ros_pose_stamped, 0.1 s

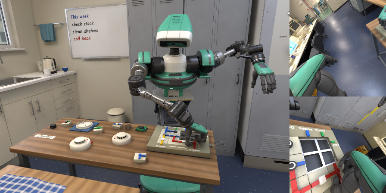R 568 24 824, 5 2 -100, -39 92 0, 17, tips 17 24 106, 17 70 107, 7 43 70, -10 42 62, -22 39 56. L 374 401 1035, 0 1 -100, -100 1 0, 96, tips 15 12 123, 21 -106 124, 4 -106 125, -13 -107 122, -28 -104 102. Base. Camera 1335 -193 1287, -96 -1 -28, 0 100 -3
right_pose: {position: {x: 0.5677, y: 0.0237, z: 0.8237}, orientation: {x: -0.197, y: 0.980, z: 0.004, w: 0.024}}
right_gripper: {position: 0.0172}
right_thumb: {thumb_x: 0.0169, thumb_y: 0.0244, thumb_z: 0.1064}
right_index: {index_x: 0.0169, index_y: 0.0701, index_z: 0.1070}
right_middle: {middle_x: 0.0066, middle_y: 0.0431, middle_z: 0.0701}
right_ring: {ring_x: -0.0102, ring_y: 0.0418, ring_z: 0.0616}
right_little: {little_x: -0.0215, little_y: 0.0393, little_z: 0.0560}
left_pose: {position: {x: 0.3738, y: 0.4012, z: 1.0350}, orientation: {x: -0.705, y: 0.709, z: 0.003, w: 0.004}}
left_gripper: {position: 0.0960}
left_thumb: {thumb_x: 0.0151, thumb_y: 0.0120, thumb_z: 0.1231}
left_index: {index_x: 0.0211, index_y: -0.1057, index_z: 0.1242}
left_middle: {middle_x: 0.0040, middle_y: -0.1062, middle_z: 0.1253}
left_ring: {ring_x: -0.0125, ring_y: -0.1069, ring_z: 0.1215}
left_little: {little_x: -0.0281, little_y: -0.1044, little_z: 0.1022}
base: {forward: 0.0000, left: 0.0000, turn_left: 0.000}

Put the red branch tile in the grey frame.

right_pose: {position: {x: 0.5680, y: 0.0236, z: 0.8226}, orientation: {x: -0.196, y: 0.980, z: 0.003, w: 0.024}}
right_gripper: {position: 0.0204}
right_thumb: {thumb_x: 0.0168, thumb_y: 0.0235, thumb_z: 0.1068}
right_index: {index_x: 0.0164, index_y: 0.0751, index_z: 0.1080}
right_middle: {middle_x: 0.0066, middle_y: 0.0432, middle_z: 0.0740}
right_ring: {ring_x: -0.0102, ring_y: 0.0418, ring_z: 0.0640}
right_little: {little_x: -0.0209, little_y: 0.0388, little_z: 0.0575}
left_pose: {position: {x: 0.3741, y: 0.4011, z: 1.0349}, orientation: {x: -0.705, y: 0.709, z: 0.003, w: 0.004}}
base: {forward: 0.0000, left: 0.0001, turn_left: 0.000}
